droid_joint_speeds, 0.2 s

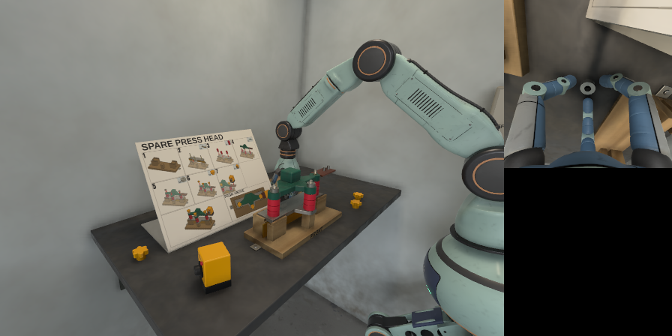R joints 15 33 90 3 47 14, 504 -138 15, -1 0 -100, 86 -51 -1, 41, tips 0 -29 146, 25 14 146, -25 14 146. Torso joints 188. Base. Camera 210 729 391, 44 -85 -29, -89 -46 1

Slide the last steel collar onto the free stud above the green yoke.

[0.00, 0.00, 0.00, 0.00, 0.00, 0.00, 0.76, 0.000, 0.019, 0.003, -0.014, -0.011, -0.001, 0.021, -0.011, 0.004, 0.000, 0.000, 0.000, 0.00]
